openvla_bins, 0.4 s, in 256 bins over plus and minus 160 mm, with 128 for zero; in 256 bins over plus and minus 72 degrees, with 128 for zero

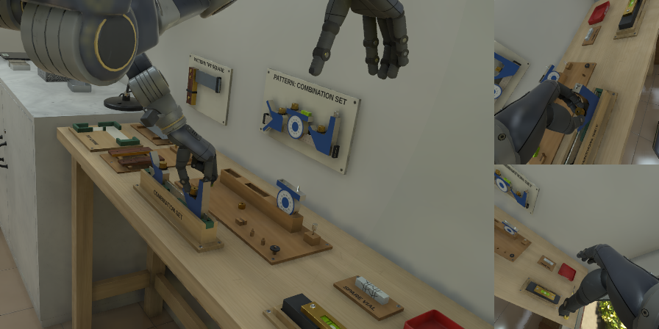R 139 -133 675, -12 93 34, 82 -10 56, 96, tips 15 -12 123, 21 106 124, 4 106 125, -13 107 122, -28 104 102. L -117 51 1083, -12 93 35, -99 -14 2, 10, tips 15 -35 124, 24 -60 126, 7 -59 125, -10 -41 57, -21 -41 52. Base. Camera 534, 12 -93 -34

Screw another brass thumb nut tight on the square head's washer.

128 128 128 128 128 128 255 128 128 128 128 128 128 128 128 128 128 128 128 128 128 128 128 128 128 128 131 129 0 129 129 129 128 128 128 127 129 127 128 127 128 128 128 128 128 128 128
